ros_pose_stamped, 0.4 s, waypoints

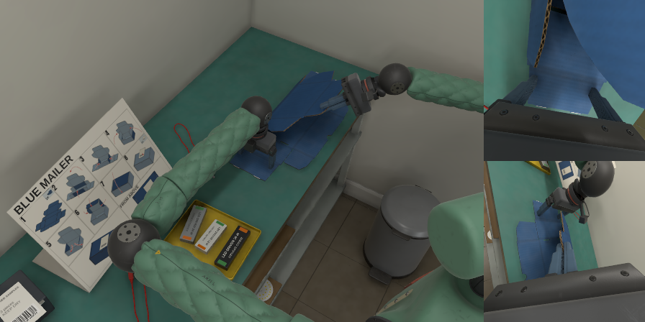R 674 -278 177, 53 68 -52, 56 18 81, 2. L 751 -85 15, 2 -6 -100, -95 -33 0, 100. Base. Camera 35 543 1127, 50 -40 -77, -62 -79 1
right_pose: {position: {x: 0.6738, y: -0.2778, z: 0.1771}, orientation: {x: 0.417, y: 0.765, z: 0.485, w: 0.079}}
right_gripper: {position: 0.0020}
left_pose: {position: {x: 0.7506, y: -0.0851, z: 0.0150}, orientation: {x: 0.814, y: -0.580, z: 0.024, w: 0.017}}
left_gripper: {position: 0.0997}
base: {forward: 0.0000, left: 0.0000, turn_left: 0.000}

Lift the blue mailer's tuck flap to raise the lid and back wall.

right_pose: {position: {x: 0.7368, y: -0.2590, z: 0.2282}, orientation: {x: 0.481, y: 0.792, z: 0.377, w: -0.013}}
right_gripper: {position: 0.0420}
left_pose: {position: {x: 0.7521, y: -0.0857, z: -0.0012}, orientation: {x: 0.818, y: -0.575, z: 0.030, w: 0.018}}
left_gripper: {position: 0.1000}
base: {forward: 0.0001, left: 0.0000, turn_left: 0.001}
